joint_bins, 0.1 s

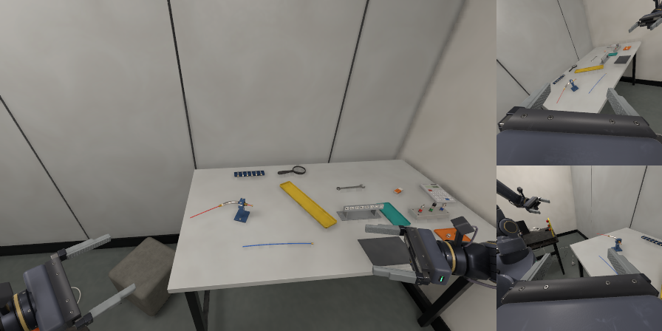R joints 59 13 16 104 50 94 50, 374 -298 331, 30 93 -20, 95 -31 0, 109. L joints 54 -17 -5 132 65 85 24, 312 271 363, 74 -65 -19, -66 -63 -41, 110. Torso joints 529. Camera 60 -1 764, 84 0 -54, 0 -100 0

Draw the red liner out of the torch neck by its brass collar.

120 130 131 127 128 114 132 223 128 128 128 128 128 128 128 255 128
